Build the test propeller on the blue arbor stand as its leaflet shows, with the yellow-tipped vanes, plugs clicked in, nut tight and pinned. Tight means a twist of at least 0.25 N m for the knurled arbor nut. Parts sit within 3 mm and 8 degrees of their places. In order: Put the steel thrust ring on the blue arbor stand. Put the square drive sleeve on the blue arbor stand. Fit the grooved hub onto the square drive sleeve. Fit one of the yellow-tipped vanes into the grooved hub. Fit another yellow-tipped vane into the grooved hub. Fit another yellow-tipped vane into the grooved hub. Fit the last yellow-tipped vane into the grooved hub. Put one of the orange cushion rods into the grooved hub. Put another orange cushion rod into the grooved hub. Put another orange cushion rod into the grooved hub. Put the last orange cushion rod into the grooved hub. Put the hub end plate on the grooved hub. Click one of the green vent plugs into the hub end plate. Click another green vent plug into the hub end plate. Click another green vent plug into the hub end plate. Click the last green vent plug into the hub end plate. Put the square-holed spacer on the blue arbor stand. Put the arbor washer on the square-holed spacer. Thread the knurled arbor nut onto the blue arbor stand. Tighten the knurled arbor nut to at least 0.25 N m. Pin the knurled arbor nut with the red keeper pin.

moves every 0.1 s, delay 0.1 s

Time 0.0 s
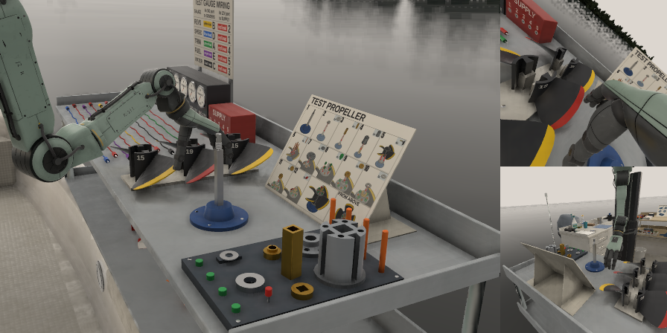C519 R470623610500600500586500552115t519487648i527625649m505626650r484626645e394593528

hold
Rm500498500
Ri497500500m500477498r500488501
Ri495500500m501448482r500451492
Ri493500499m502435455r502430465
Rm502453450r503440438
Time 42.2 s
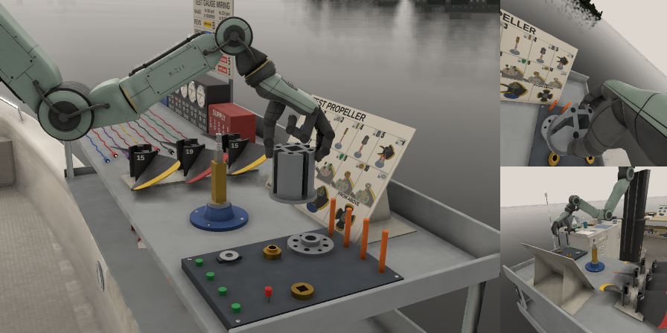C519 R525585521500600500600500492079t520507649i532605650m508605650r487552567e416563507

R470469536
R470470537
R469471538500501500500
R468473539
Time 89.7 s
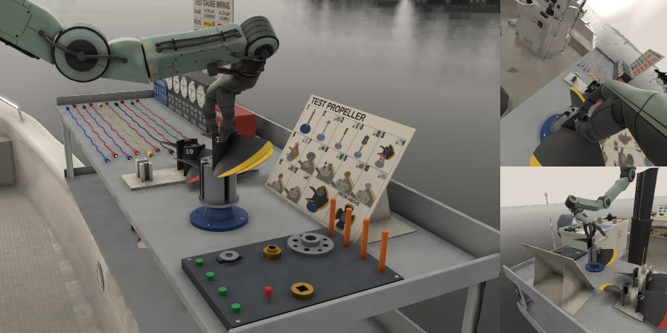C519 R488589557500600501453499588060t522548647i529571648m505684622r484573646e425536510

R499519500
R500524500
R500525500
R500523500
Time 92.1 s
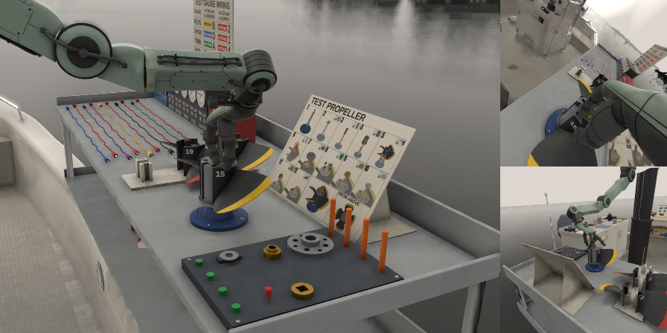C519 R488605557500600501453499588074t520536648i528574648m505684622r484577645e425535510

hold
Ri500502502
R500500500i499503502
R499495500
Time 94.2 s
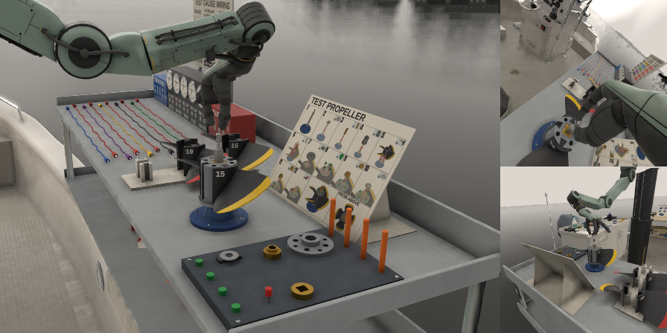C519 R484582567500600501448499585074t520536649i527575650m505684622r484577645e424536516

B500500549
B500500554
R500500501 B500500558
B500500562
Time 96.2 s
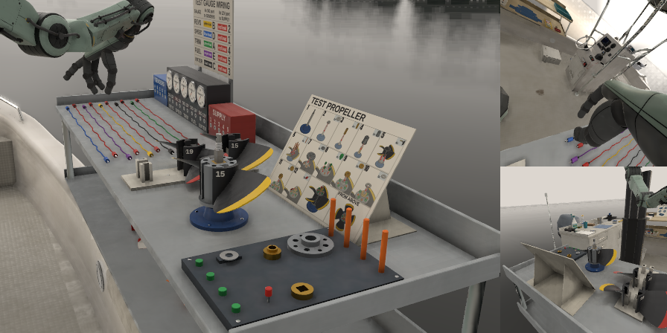C519 R393582656500600500404500528074t520536649i527575650m505684622r484577645e383536578

B526500499
B536500499
B545500499
B551500499
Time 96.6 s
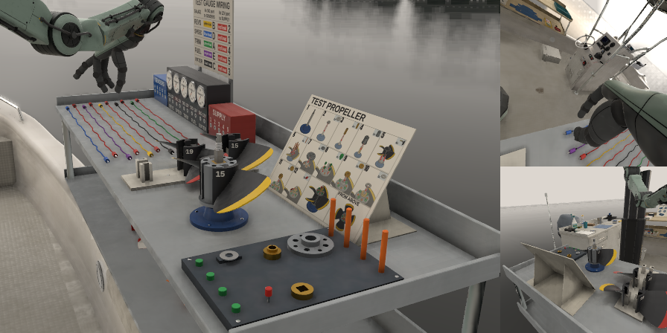C519 R402582660500600500404500529074t520536649i527575650m505684622r484577645e392536582

B555500499
B556500499
B554500499
B550500499
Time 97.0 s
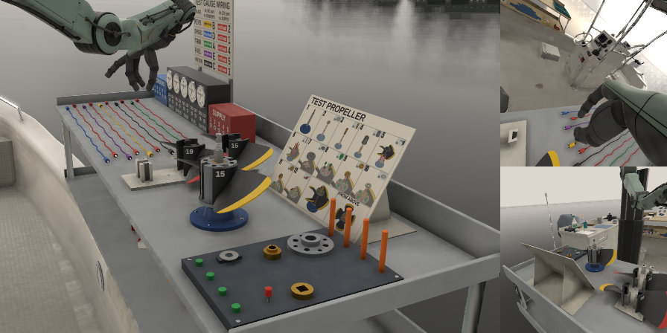C519 R424582671499600500404499529074t520536649i527575650m505684622r484577645e413536593

B543500499
B534500500
B524500500
B512500500
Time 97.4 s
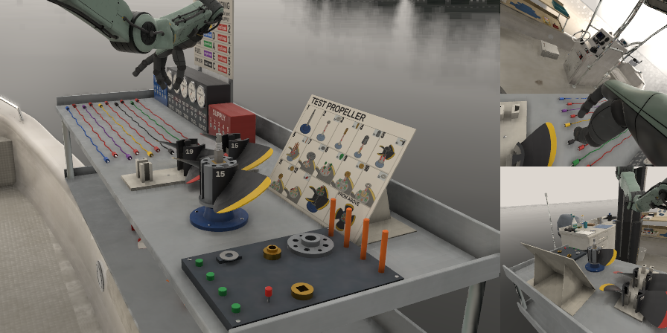C519 R443583680499600500404499529074t520536649i527575650m505684622r484577645e431535601

hold
hold
R503501497500502500500 B500500500
R512506494500505500500
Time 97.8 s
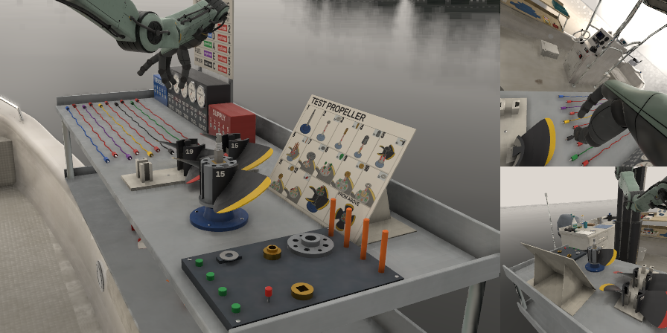C519 R444582680499600500404499529074t520536649i527575650m505684622r484577645e434535603

R523512490500510500500
R530516486500514501500
R533517482501516501500
R534517481501517500500
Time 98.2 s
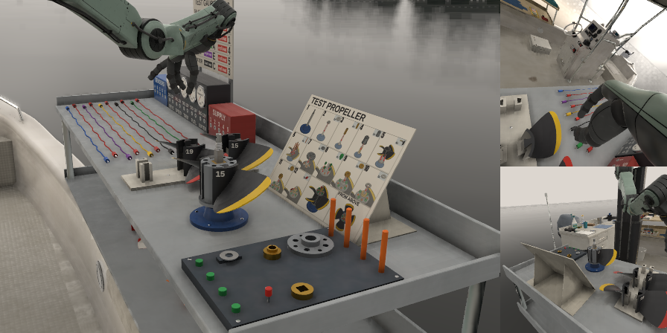C519 R453587677499600500409499542074t520536649i527575650m505684622r484577645e437540597

R535518481501518500500
R536519482500518500500
R536519482500517500500
R536519482501517500500
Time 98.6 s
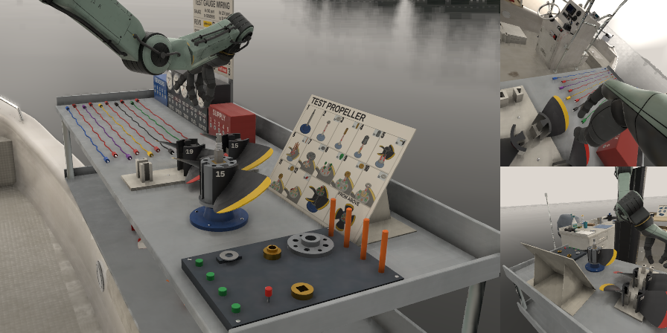C519 R469595668498600501424498565074t520536649i527575650m505684622r484577645e441547587

R536518482501517500500
R535519482500517500500
R533523483500516499500
R528528485500514499500
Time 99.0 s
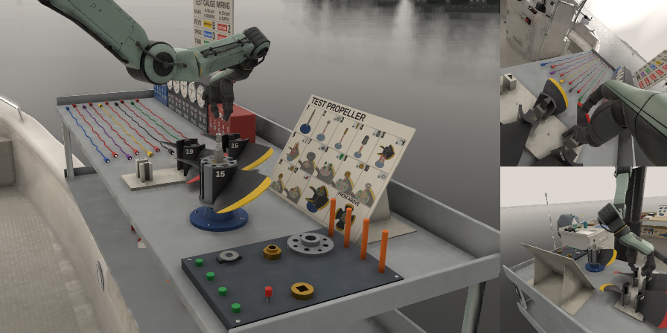C519 R485603661497600503444497583074t520536649i527575650m505684622r484577645e445551578

R517530492500508499500
R506529498501503499500
R500523500
R499517500
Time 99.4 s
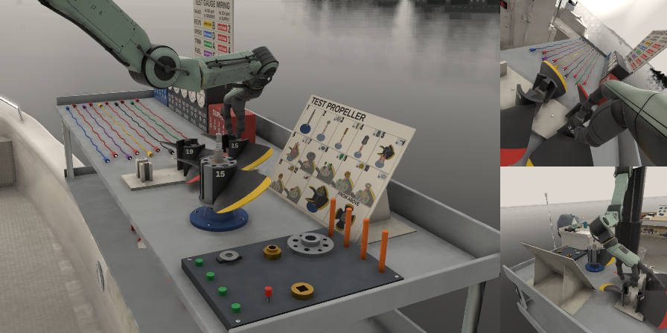C519 R493616657498600503456496590074t520536649i527575650m505684622r484577645e447552575

R500510500
R500507500
R500504500
hold
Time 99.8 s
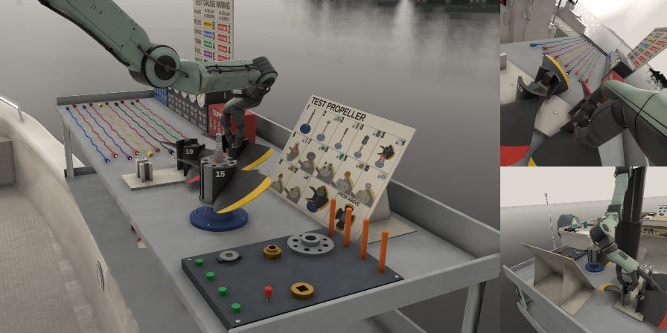C519 R493621656499600503456496590074t520536649i527575650m505684622r484577645e447552575

hold
hold
hold
R501501500499500500500
R501502500
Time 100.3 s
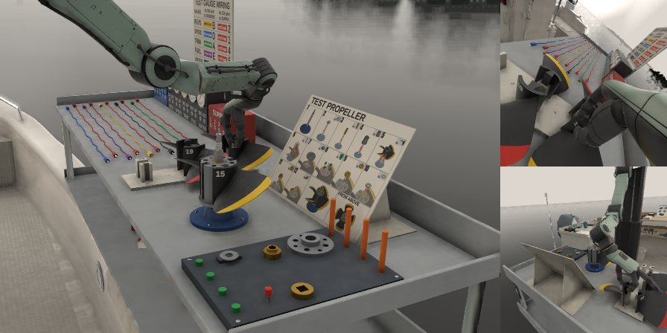C519 R493622657499600503456497590074t520536649i527575650m505684622r484577645e447552575

hold
R500501500
hold
hold
Rt500488500i500492500r500495500
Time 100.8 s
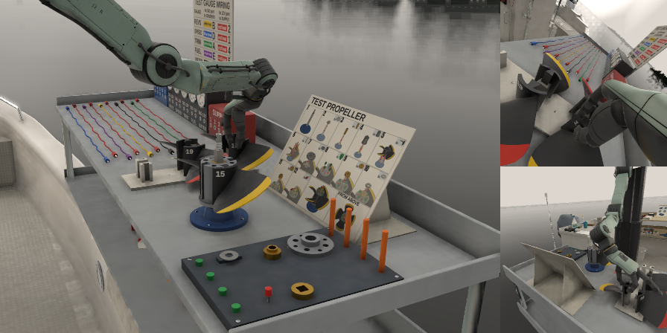C519 R493622657499600503456497590074t520536649i527575650m505684622r484577645e447551576

Rt500505500i500483494
Rt504531492i500483494
Rt505537488i499485493
Rt506537484i499484492
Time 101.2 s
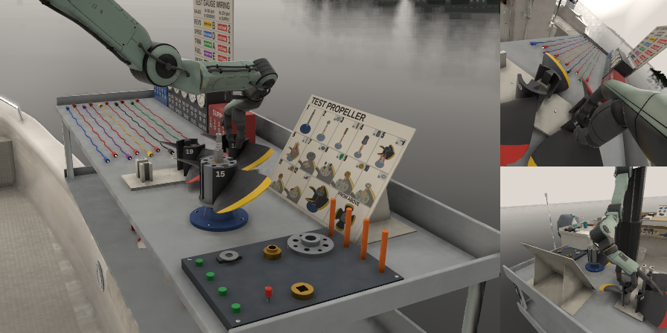C519 R493623657499600503456497590065t520540648i528565648m505684622r484572645e447551576

Rt506537482i499483492
Rr501499500
Rt504536481r501498500
Rt502535481r501496499
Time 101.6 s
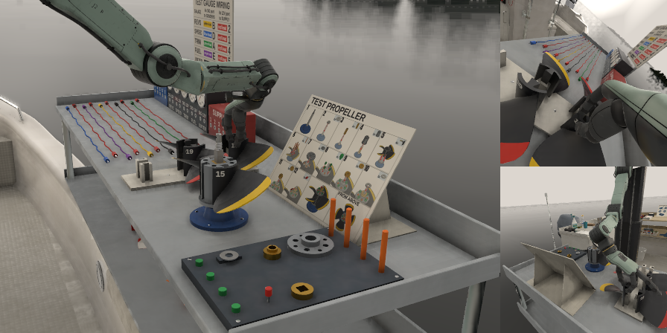C519 R494623656499600503456497590061t522547647i529569649m505684622r484574646e448551575

Rt501535481i497480491r500494498
Rt500535481r499493498
hold
R498498501
R499492501
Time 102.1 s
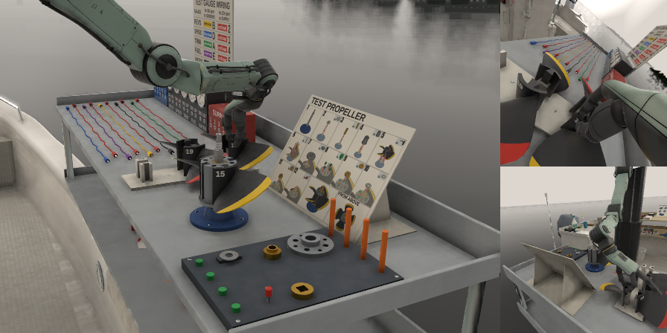C519 R494623656499600503456497590060t521548647i528570649m505684622r483573646e447551575

R499485501
R499477501
R499472500
R499469500t504534482r501499499
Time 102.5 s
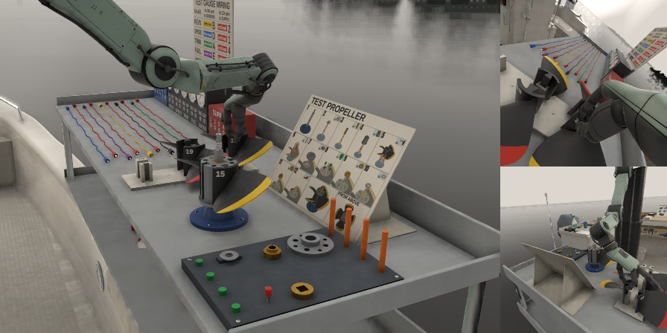C519 R493617657499600503456497590060t521548647i528570649m505684622r483573646e447552575

R499468500r502498498
R500465500r502496497
R500464500r502492497
R500470499t503533482r501488496
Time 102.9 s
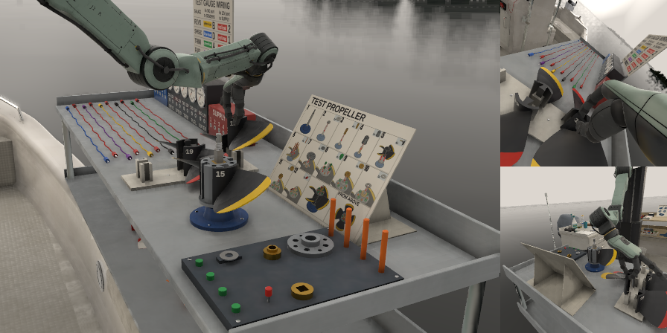C519 R493603657499600503456497590059t521549647i528570649m505684622r485576646e446553575

R500479499r500486496
R501490500
hold
R500500500t504533482r499500500
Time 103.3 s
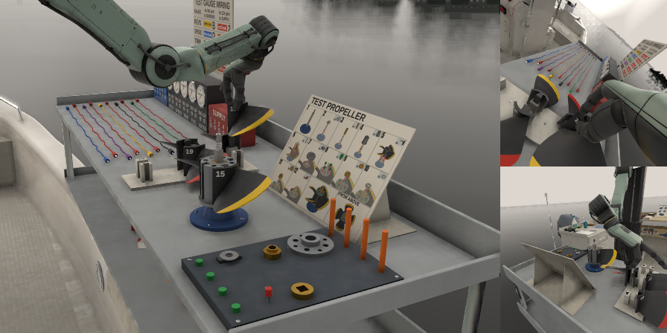C519 R493594657499600503456497590060t521548647i528570649m505684622r485572645e447552575

Rr498501501
Rt503533482r497501501 B499500500
Rr497497499 B491500500
Rr499493498 B478500499
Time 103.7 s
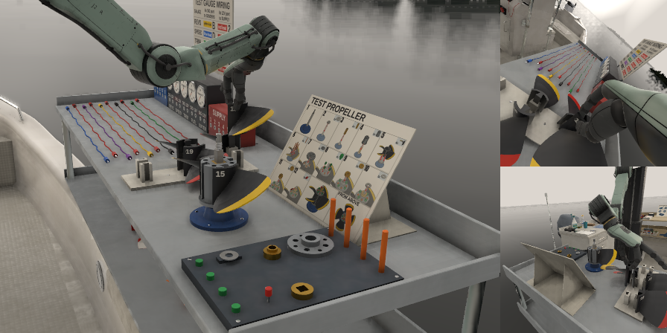C519 R493594657499600503456497590059t521549647i528570649m505684622r483576647e447551575

Rr501489496 B466500499
B460500499
B462500499
B473500499
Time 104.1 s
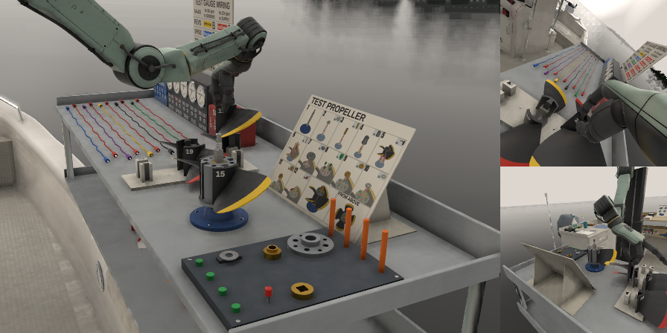C519 R482594650498600503456497590060t521549647i528571649m505684622r482574646e436551569

B488500500
hold
hold
hold
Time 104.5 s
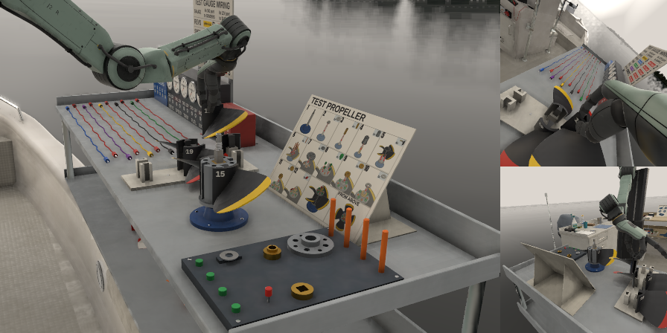C519 R475594647499600503456497590060t521549647i528571649m505684622r482574646e429552566

hold
hold
hold
hold
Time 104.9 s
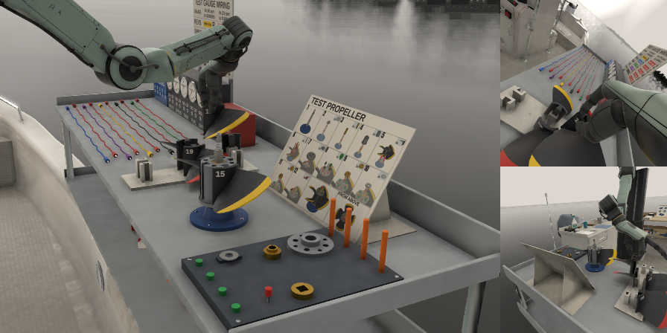C519 R475594647499600503456497590060t521549647i528571649m505684622r482573646e429551566

hold
hold
R497496494500503500500
R494494487500506500500
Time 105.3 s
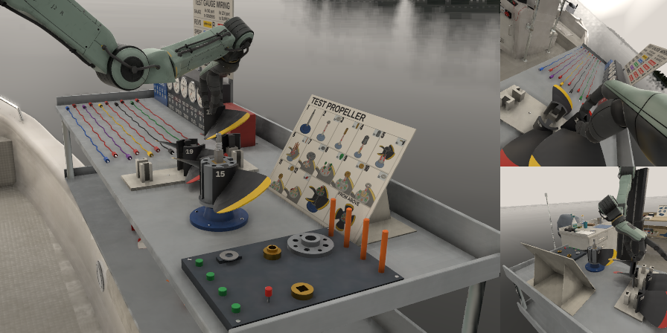C519 R476594647499600503456497590060t521549647i528571649m505684622r482574646e429551566

R492492479500510499500
R491490473500514500500
R490488470499516500500
R488487468499517500500
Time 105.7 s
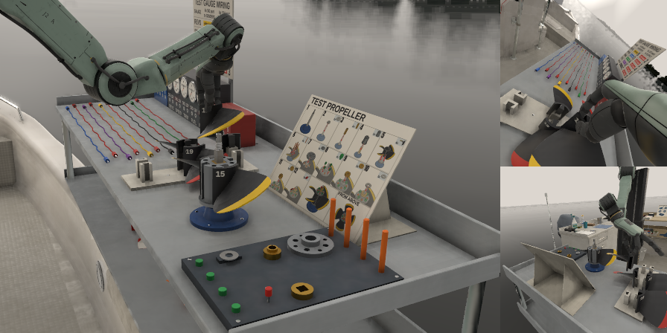C519 R473591639499600503470497595060t521549647i528571649m505684622r482573646e423561558

R488488467499517500500
R488488467499517501500
R488488468499517501500
R489488468499517500500
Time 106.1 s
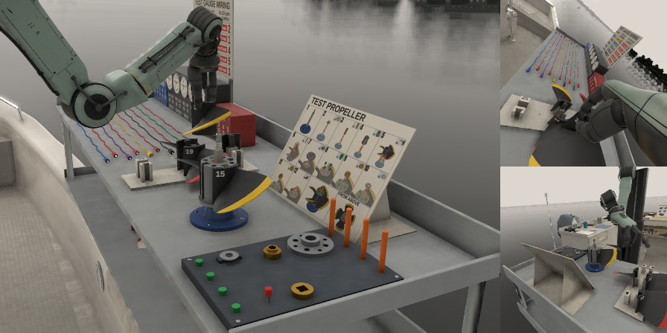C519 R468586625500600503496497600060t521549647i528571649m505684622r482573646e413570548

R489488467499517500500
R490488467499517500500
R493489467499518500500
R496491467499518501500
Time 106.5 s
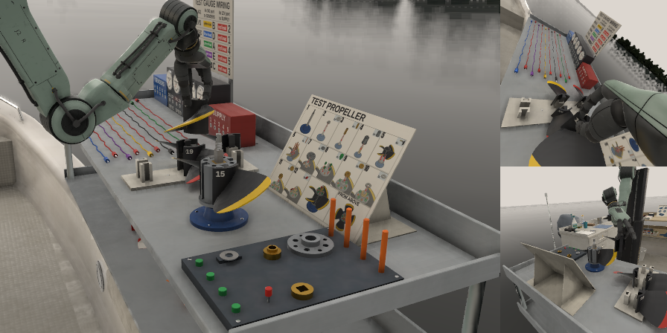C519 R463580610501600504522496597060t521549647i528571649m505684622r482573646e404576539

R499493467499517501500
R502494467499517500500
R505495467498517500500
R508497467498517501500
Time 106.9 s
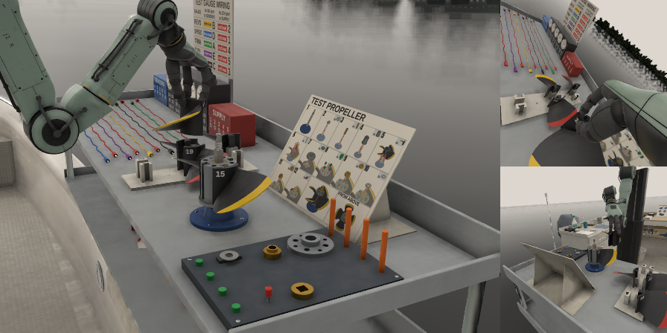C519 R462577596502600504547496588060t521549647i528571649m505684622r482573646e397580533

R511498467499517501500
R514499467499518500500
R515500467499518500500
R515500467499517500500
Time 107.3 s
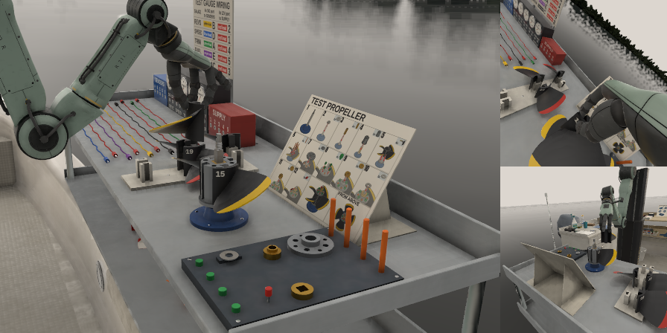C519 R466576581502600503569497572060t521549647i528571649m505684622r482573646e393581528

R514507470499515500500
R512515474499513500500
R507517484498509500500
R502514494
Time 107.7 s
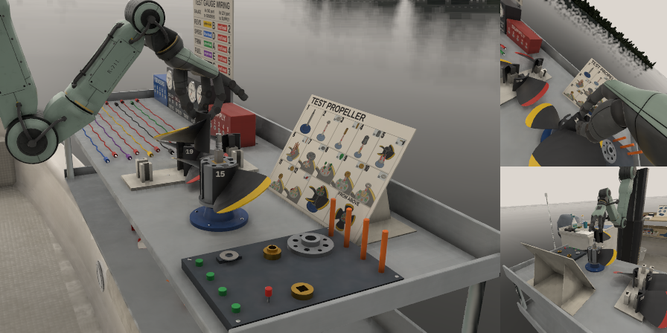C519 R472579568502600503584497554060t521549647i528571649m505684622r482573646e390582525

R501509500
hold
hold
R500500500
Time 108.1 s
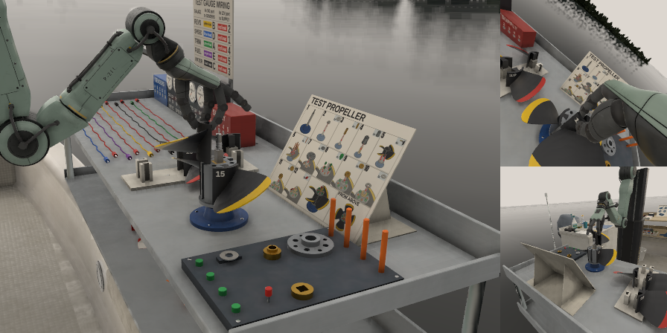C519 R473584566502600501586498552060t521549647i528571649m505684622r482573646e387582523

hold
hold
hold
R499500499501502498500
